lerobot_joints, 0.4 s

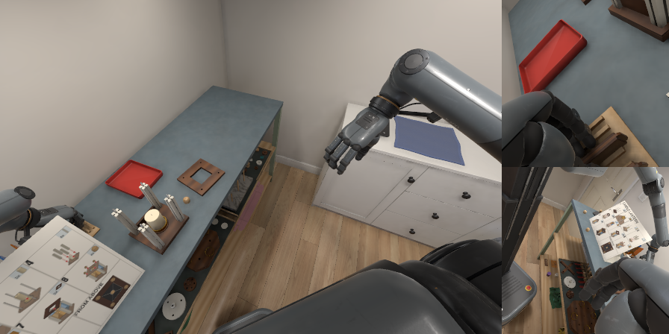R joints -17 81 27 113 124 -97 -78, 370 -400 323, -1 0 -100, -17 99 0, 64, tips 17 6 124, 27 87 125, 6 87 125, -16 87 121. L joints 61 56 -97 47 136 -37 -67, 616 459 41, -8 21 -97, -70 69 21, 18, tips 17 -30 124, 25 -64 125, 6 -63 125, -14 -64 121. Torso joints 822. Base. Camera 123 -27 724, 61 -23 -76, -35 -94 0
{"right_j1.pos": -17.0, "right_j2.pos": 80.7, "right_j3.pos": 26.7, "right_j4.pos": 113.3, "right_j5.pos": 124.0, "right_j6.pos": -97.4, "right_j7.pos": -78.2, "right_grip.pos": 66, "right_thumb_x.pos": 16.6, "right_thumb_y.pos": 6.4, "right_thumb_z.pos": 123.6, "right_index_x.pos": 27.2, "right_index_y.pos": 86.5, "right_index_z.pos": 124.9, "right_middle_x.pos": 5.6, "right_middle_y.pos": 86.7, "right_middle_z.pos": 124.8, "right_ring_x.pos": -16.1, "right_ring_y.pos": 86.7, "right_ring_z.pos": 121.3, "left_j1.pos": 61.4, "left_j2.pos": 56.0, "left_j3.pos": -96.8, "left_j4.pos": 46.7, "left_j5.pos": 136.0, "left_j6.pos": -37.5, "left_j7.pos": -66.8, "left_grip.pos": 18, "left_thumb_x.pos": 17.2, "left_thumb_y.pos": -29.7, "left_thumb_z.pos": 123.9, "left_index_x.pos": 25.1, "left_index_y.pos": -64.1, "left_index_z.pos": 124.8, "left_middle_x.pos": 5.6, "left_middle_y.pos": -63.4, "left_middle_z.pos": 125.0, "left_ring_x.pos": -14.1, "left_ring_y.pos": -63.9, "left_ring_z.pos": 120.6, "t1.pos": 822.3, "forward.pos": 0.0, "left.pos": 0.0, "turn_left.pos": 0.0}

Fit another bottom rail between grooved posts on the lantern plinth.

{"right_j1.pos": -17.0, "right_j2.pos": 80.8, "right_j3.pos": 26.7, "right_j4.pos": 113.3, "right_j5.pos": 124.0, "right_j6.pos": -97.4, "right_j7.pos": -78.2, "right_grip.pos": 67, "right_thumb_x.pos": 16.8, "right_thumb_y.pos": 5.8, "right_thumb_z.pos": 123.6, "right_index_x.pos": 27.4, "right_index_y.pos": 86.2, "right_index_z.pos": 124.9, "right_middle_x.pos": 5.6, "right_middle_y.pos": 86.4, "right_middle_z.pos": 124.8, "right_ring_x.pos": -15.9, "right_ring_y.pos": 86.4, "right_ring_z.pos": 121.3, "left_j1.pos": 60.4, "left_j2.pos": 54.9, "left_j3.pos": -95.8, "left_j4.pos": 45.0, "left_j5.pos": 135.8, "left_j6.pos": -37.5, "left_j7.pos": -67.5, "left_grip.pos": 18, "left_thumb_x.pos": 17.2, "left_thumb_y.pos": -29.5, "left_thumb_z.pos": 123.9, "left_index_x.pos": 24.7, "left_index_y.pos": -64.2, "left_index_z.pos": 124.8, "left_middle_x.pos": 5.6, "left_middle_y.pos": -63.3, "left_middle_z.pos": 125.0, "left_ring_x.pos": -14.4, "left_ring_y.pos": -63.9, "left_ring_z.pos": 120.6, "t1.pos": 822.3, "forward.pos": 0.0, "left.pos": 0.0, "turn_left.pos": 0.0}
